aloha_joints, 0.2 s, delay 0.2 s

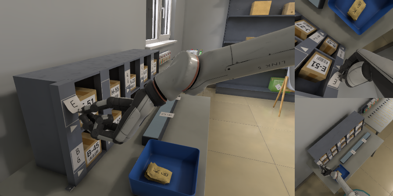R joints -3 -2 114 44 29 123, 726 114 263, 95 32 2, -5 18 -98, 0, tips 22 55 177, 34 73 178, 9 74 178, -14 58 92, -30 56 83. Torso joints 328. Base. Camera 357 410 485, 48 -80 -36, -85 -52 1
[-0.060, -0.033, 1.981, 0.768, 0.499, 2.155, 0.00, 0.022, 0.055, 0.177, 0.034, 0.073, 0.178, 0.009, 0.074, 0.178, -0.014, 0.058, 0.092, -0.030, 0.056, 0.083, 0.328, 0.000, 0.000, 0.000]

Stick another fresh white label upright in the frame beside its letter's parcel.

[-0.072, 0.062, 1.776, 0.341, 0.748, 2.486, 0.00, 0.022, 0.055, 0.176, 0.034, 0.072, 0.178, 0.009, 0.074, 0.177, -0.014, 0.058, 0.091, -0.030, 0.056, 0.083, 0.328, 0.000, 0.000, 0.000]
